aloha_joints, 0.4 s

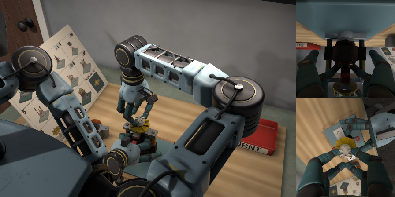R joints 98 27 -95 96 97 -88 -83, 464 -65 190, 0 0 -100, -88 48 0, 24, tips 18 -21 130, 19 20 131, -19 5 127, -19 -7 127. L joints 97 -14 -128 106 -149 91 -134, 442 -80 100, 89 -5 -45, 6 100 0, 112, tips 19 64 132, 19 -71 129, -19 -17 131, -19 17 131. Torso joints 754. Base. Camera -116 -324 780, 72 27 -64, 34 -94 -1
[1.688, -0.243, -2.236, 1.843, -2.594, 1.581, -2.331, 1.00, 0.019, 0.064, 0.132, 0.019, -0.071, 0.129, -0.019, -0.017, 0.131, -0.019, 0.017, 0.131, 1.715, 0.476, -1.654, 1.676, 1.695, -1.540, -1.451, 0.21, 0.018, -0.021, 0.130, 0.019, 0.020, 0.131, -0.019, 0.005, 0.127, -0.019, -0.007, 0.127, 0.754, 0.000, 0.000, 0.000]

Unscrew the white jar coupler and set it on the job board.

[1.677, -0.244, -2.245, 1.833, -2.595, 1.567, -2.331, 1.00, 0.019, 0.064, 0.131, 0.019, -0.071, 0.129, -0.019, 0.000, 0.125, -0.019, 0.000, 0.125, 1.680, 0.510, -1.612, 1.759, 1.669, -1.564, -2.488, 0.08, 0.018, -0.008, 0.126, 0.019, 0.000, 0.123, -0.019, 0.000, 0.124, -0.019, -0.002, 0.125, 0.756, 0.000, 0.000, 0.000]
